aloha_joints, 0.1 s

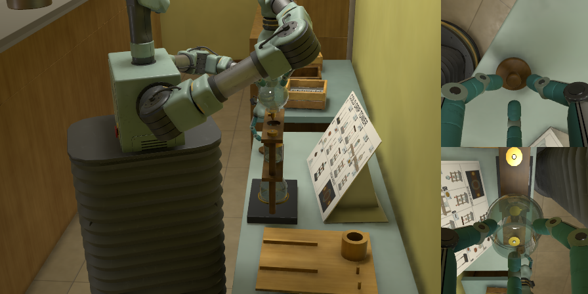R joints 120 21 -83 104 -101 124 95, 385 -47 412, 0 0 -100, -63 77 0, 49, tips 0 -32 146, 28 17 146, -28 16 146. L joints 69 54 -80 101 -136 103 58, 483 321 63, 0 0 -100, 71 71 0, 34, tips 0 25 146, 21 -13 146, -22 -13 147. Torso joints 325. Base. Camera -118 -1537 933, 20 88 -42, 97 -24 -4
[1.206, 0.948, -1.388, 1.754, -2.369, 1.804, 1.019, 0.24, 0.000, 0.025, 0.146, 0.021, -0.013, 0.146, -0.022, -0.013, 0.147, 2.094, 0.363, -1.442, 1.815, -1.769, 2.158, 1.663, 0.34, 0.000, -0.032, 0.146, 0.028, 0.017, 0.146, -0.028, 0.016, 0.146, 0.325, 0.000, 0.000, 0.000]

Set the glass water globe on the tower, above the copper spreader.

[1.206, 0.949, -1.388, 1.755, -2.369, 1.804, 1.020, 0.24, 0.000, 0.025, 0.146, 0.021, -0.013, 0.146, -0.022, -0.013, 0.146, 2.066, 0.369, -1.444, 1.843, -1.781, 2.136, 1.691, 0.24, 0.000, -0.017, 0.141, 0.007, 0.006, 0.138, -0.009, 0.007, 0.139, 0.325, 0.000, 0.000, 0.000]
